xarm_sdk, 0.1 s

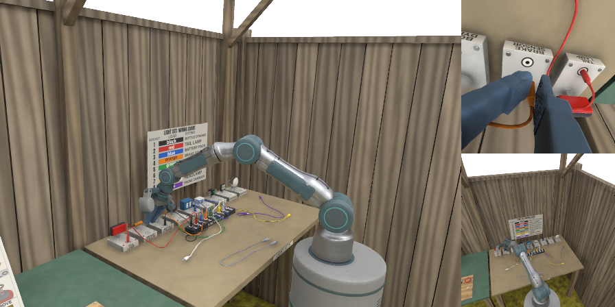R 813 179 932, 39 15 -91, 8 98 20, 10. Base. Camera -215 1284 1619, 47 -85 -23, -87 -50 5
arm.set_servo_cartesian([813.4, 178.7, 931.6, 167.6, 21.6, 170.5])
arm.set_gripper_position(94)
base.move(0.0, 0.0, 0.0)

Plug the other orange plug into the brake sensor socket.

arm.set_servo_cartesian([817.7, 174.1, 910.7, 167.8, 21.8, 170.5])
arm.set_gripper_position(51)
base.move(0.1, 0.1, 0.0)
